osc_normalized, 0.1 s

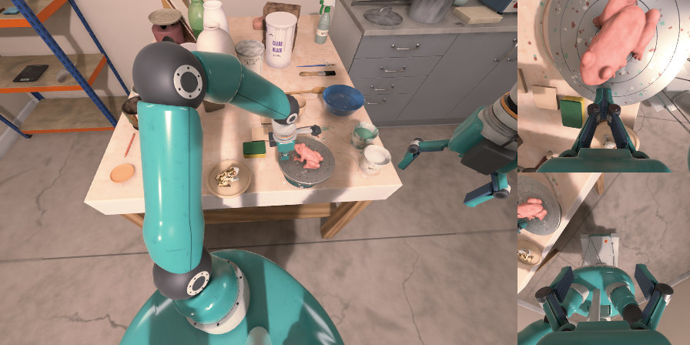R 447 -61 356, 0 0 -100, 0 -100 0, 96. L 497 268 95, 19 1 -98, -68 -72 -14, 0. Camera 111 46 668, 40 36 -84, 66 -75 0

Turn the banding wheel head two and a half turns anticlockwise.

[0.000, 0.000, 0.000, 0.000, 0.000, 0.000, -1.00, -0.051, -0.119, 0.000, 0.000, 0.000, 0.000, 1.00]
